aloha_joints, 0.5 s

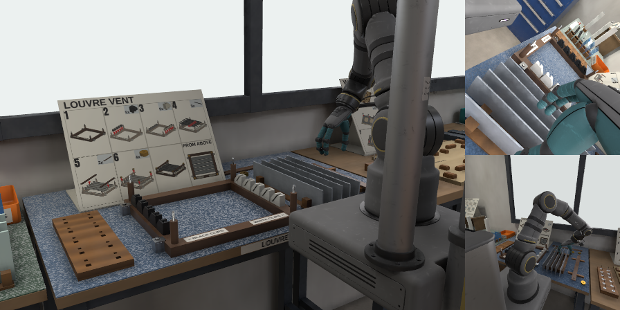R joints 12 26 -28 103 39 84 -145, 379 -127 125, 0 0 -100, 0 100 0, 58, tips 13 5 105, 20 75 105, 5 77 105. Torso joints 522. Base. Camera -467 687 421, 83 -49 -26, -51 -86 -1
[0.206, 0.452, -0.481, 1.796, 0.688, 1.459, -2.530, 0.72, 0.013, 0.005, 0.105, 0.020, 0.075, 0.105, 0.005, 0.077, 0.105, 0.522, 0.000, 0.000, 0.000]

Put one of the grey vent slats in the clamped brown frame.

[0.004, 0.440, -0.333, 1.864, 0.802, 1.240, -2.321, 0.23, 0.013, 0.024, 0.105, 0.020, 0.055, 0.106, 0.005, 0.055, 0.105, 0.522, 0.000, 0.000, 0.000]
